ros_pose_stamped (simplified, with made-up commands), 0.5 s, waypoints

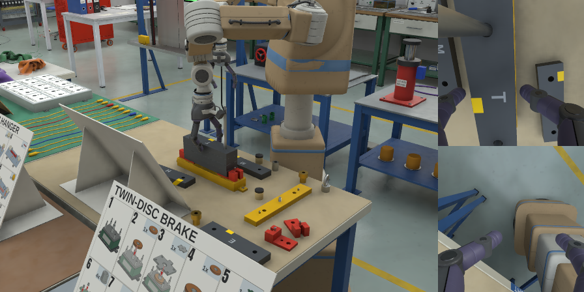R 303 -348 946, 0 0 -100, -100 0 0, 64, tips 0 -19 146, 0 62 147. L 316 220 914, -1 -1 -100, 66 75 -2, 65, tips 0 19 146, 0 -63 147. Base. Camera 181 1571 1510, 6 -91 -40, -100 -6 -1
right_pose: {position: {x: 0.3028, y: -0.3480, z: 0.9455}, orientation: {x: 0.707, y: -0.707, z: -0.002, w: 0.001}}
right_gripper: {position: 0.0643}
right_thumb: {thumb_x: 0.0000, thumb_y: -0.0188, thumb_z: 0.1464}
right_index: {index_x: 0.0000, index_y: 0.0621, index_z: 0.1469}
left_pose: {position: {x: 0.3156, y: 0.2204, z: 0.9142}, orientation: {x: -0.353, y: -0.936, z: 0.006, w: 0.005}}
left_gripper: {position: 0.0650}
left_thumb: {thumb_x: 0.0000, thumb_y: 0.0187, thumb_z: 0.1464}
left_index: {index_x: 0.0000, index_y: -0.0629, index_z: 0.1466}
base: {forward: 0.0000, left: 0.0000, turn_left: 0.000}

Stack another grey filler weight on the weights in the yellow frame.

right_pose: {position: {x: 0.3029, y: -0.3480, z: 0.9456}, orientation: {x: 0.707, y: -0.707, z: -0.001, w: 0.002}}
right_thumb: {thumb_x: 0.0000, thumb_y: -0.0190, thumb_z: 0.1456}
right_index: {index_x: 0.0000, index_y: 0.0620, index_z: 0.1469}
left_pose: {position: {x: 0.3180, y: 0.2302, z: 0.9474}, orientation: {x: -0.353, y: -0.936, z: 0.006, w: 0.005}}
left_gripper: {position: 0.0642}
left_thumb: {thumb_x: 0.0000, thumb_y: 0.0191, thumb_z: 0.1461}
left_index: {index_x: 0.0000, index_y: -0.0632, index_z: 0.1468}
